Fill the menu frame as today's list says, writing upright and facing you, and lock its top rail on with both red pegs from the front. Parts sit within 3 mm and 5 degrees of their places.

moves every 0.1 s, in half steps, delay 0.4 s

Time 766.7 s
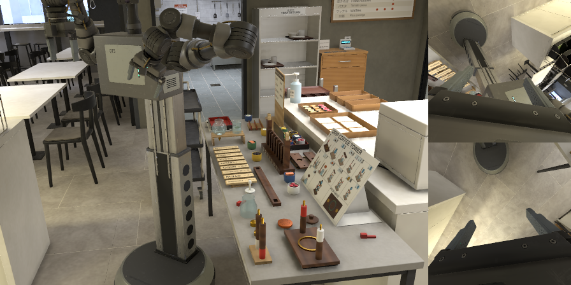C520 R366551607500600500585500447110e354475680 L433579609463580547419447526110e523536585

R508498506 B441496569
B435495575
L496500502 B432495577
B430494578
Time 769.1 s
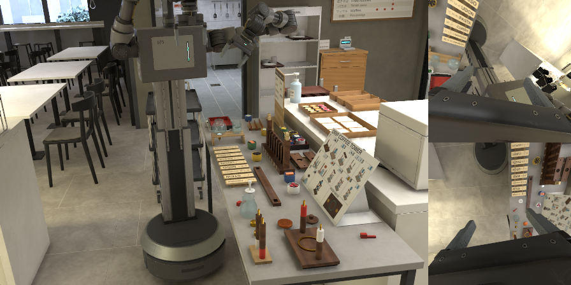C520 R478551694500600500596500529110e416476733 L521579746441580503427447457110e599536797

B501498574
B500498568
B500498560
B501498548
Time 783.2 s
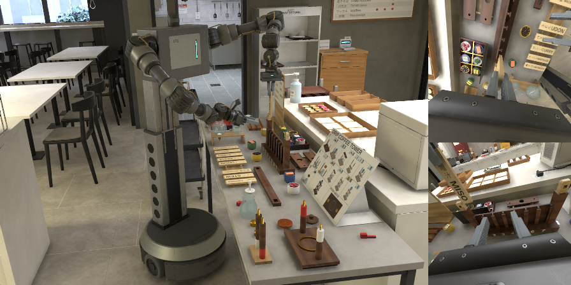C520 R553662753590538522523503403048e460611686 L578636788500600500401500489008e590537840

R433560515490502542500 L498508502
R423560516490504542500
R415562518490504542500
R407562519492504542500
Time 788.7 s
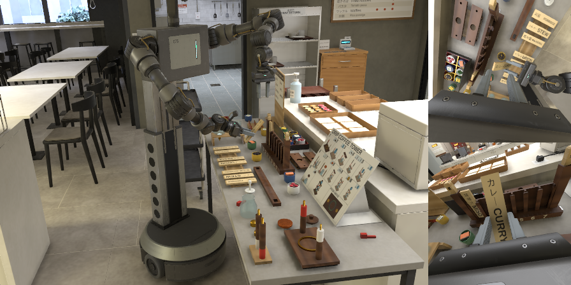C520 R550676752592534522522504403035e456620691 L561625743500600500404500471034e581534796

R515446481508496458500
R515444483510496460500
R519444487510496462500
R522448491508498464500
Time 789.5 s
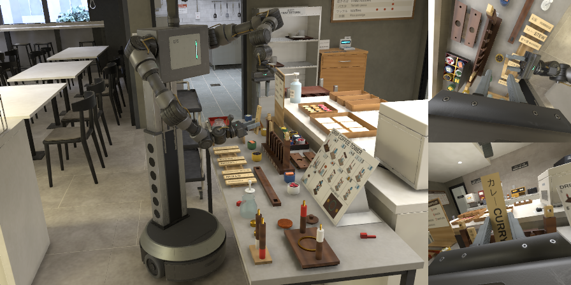C520 R556656740593477528529501404035e451630700 L561623740500600500404500471034e579533794

hold
hold
hold
hold
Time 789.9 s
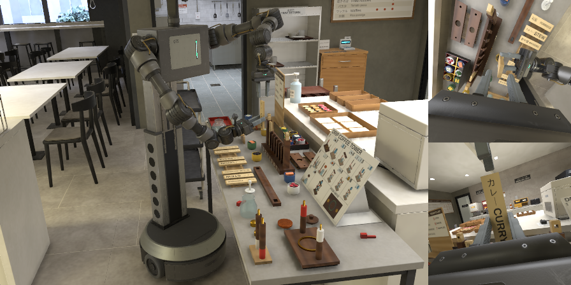C520 R562651741590467528530500404035e455631708 L561623740500600500404500471034e579533794

L500526500
L500552500
L500562500
L502550498
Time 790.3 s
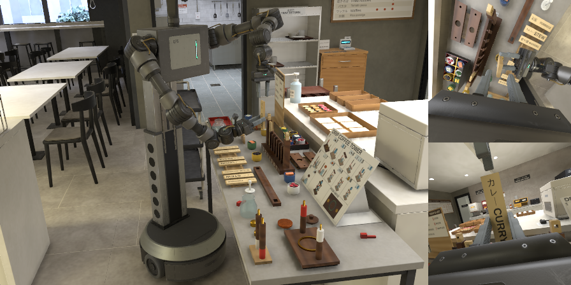C520 R562651740590467528529500404035e455631708 L561623740500600500404500471034e579533794

L500530500
hold
hold
L500498500500498500466
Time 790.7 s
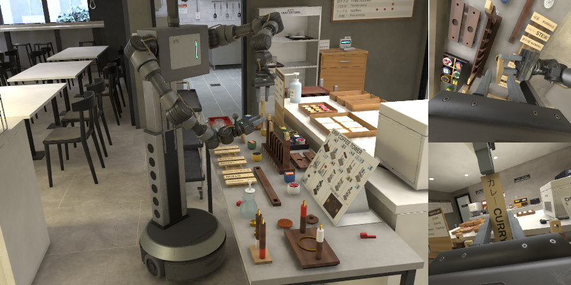C520 R562651740590467528529500404035e455631708 L561631740500600501404500471034e580538792

hold
hold
hold
hold
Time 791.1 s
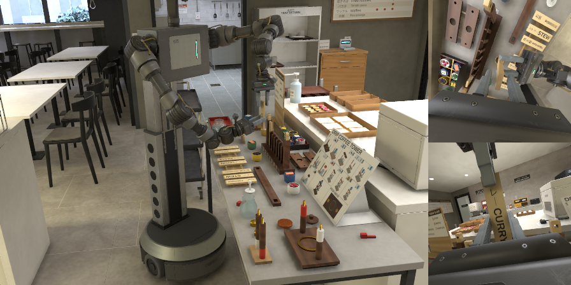C520 R562651740590467528529500404035e455631708 L561635740500600500404500471034e580541792

hold
hold
hold
R500500500500500500513
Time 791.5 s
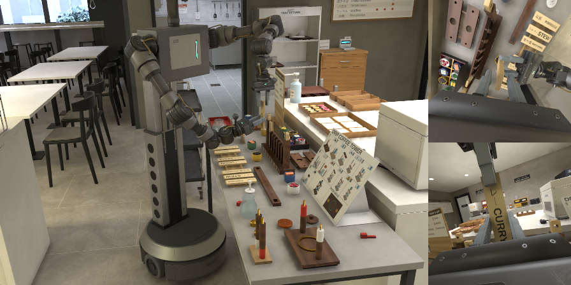C520 R562651740590467528529500404035e455631708 L561635740500600500405500470021e580541792

hold
hold
hold
R494498498 L502500502
R474500491 L521500511500502500500
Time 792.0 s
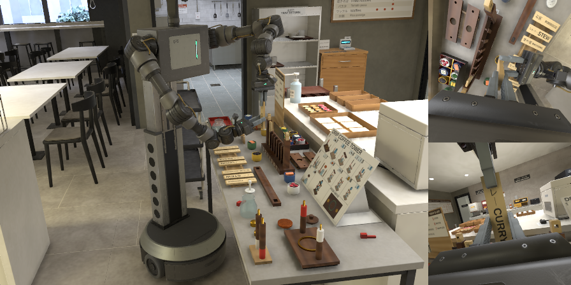C520 R562651740590467528529500404035e455631708 L561635740500600500405500470008e580541792

R453506480498500502500 L541500528500504500500
R446524459495502516500 L547498558500508500500
R453542442492502530500 L544496586500514500500
R463554434492502538500e467454410 L541496600500516500500e531488600
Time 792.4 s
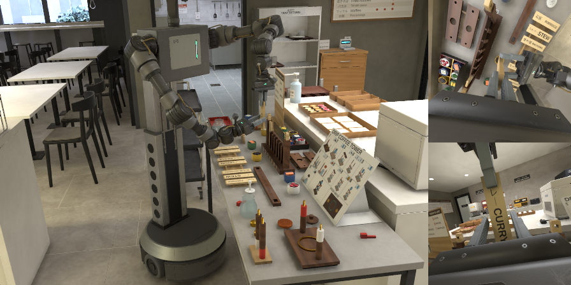C520 R562651740590467528529500404048e455631707 L561635740500600500405500470008e580541792

R469560432492502540500e474452421 L541498606500516500500e527490603
R473558435492504540500e477452431 L541504604500514500500e523498603
R471558434490504540500 L537516598500514500500e517508597
R471556436490502540500 L525544569500510500500
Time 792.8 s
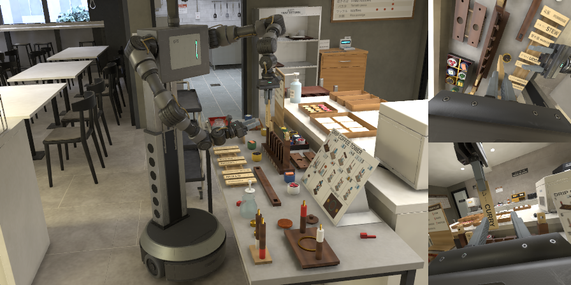C520 R551657731594481527528501404048e446626689 L571635753500600500403500477008e587540809

R471556436492502542500 L512570539
R471554438492504542500e480458455 L505572512
R471552442492504540500e480462463 L502554500
R469548448492502540500 L500528498
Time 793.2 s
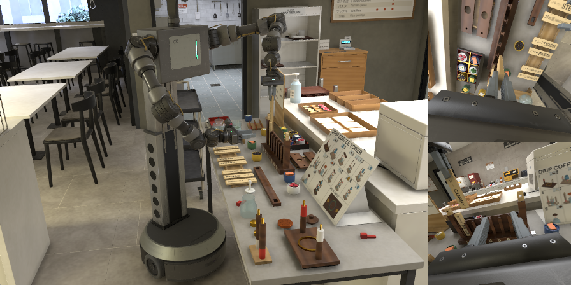C520 R546667719597506525525503403048e442619679 L578636771500600500401500486008e590540825

R468542452490502540500 L498508502500502500500
R468540456490504540500
R470536458492504540500e509460480 L500498502500500500500
R470534456492504542500e509466484
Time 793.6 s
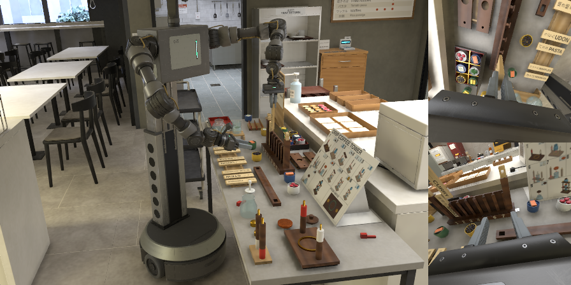C520 R540678707591534522522504403048e438610670 L580649776500600500401500488008e592549827

R470530454492502542500 L500500498
R470524454492502542500
R470522454490502540500
R470520456490504542500
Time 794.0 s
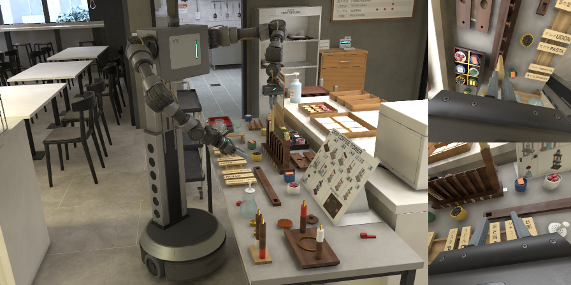C520 R534687697579559517519503402048e439601665 L579650777500600500401500489008e592549827

R470522456492504540500
R472526457492504540500
R472534461492502536500
R483540477495502522500
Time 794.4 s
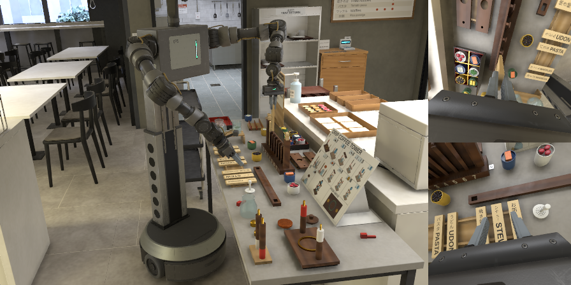C520 R527693687557582511516502401048e446592663 L579650776500600500401500488008e592549827

R494542492e507538520
R498530500e497534514
Re496514504
hold
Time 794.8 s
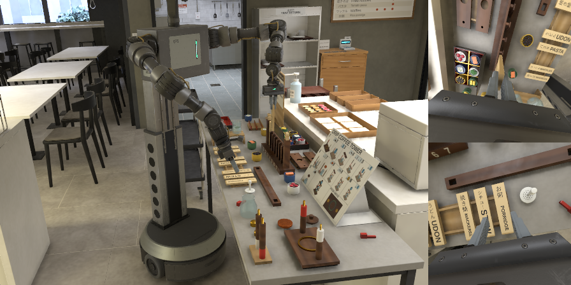C520 R522698679536593505513501401048e453589666 L580650777500600500401500488008e592549827

R500500502 L500500500
hold
hold
hold
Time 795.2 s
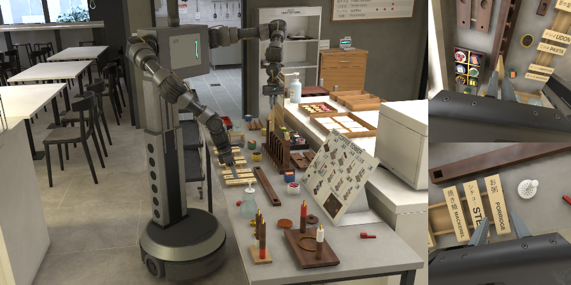C520 R521704678533594504513500401048e453594669 L580650776500600500401500488008e592549827

hold
R504512500 L500516500
R510524501 L502534502
R514536503 L502548502
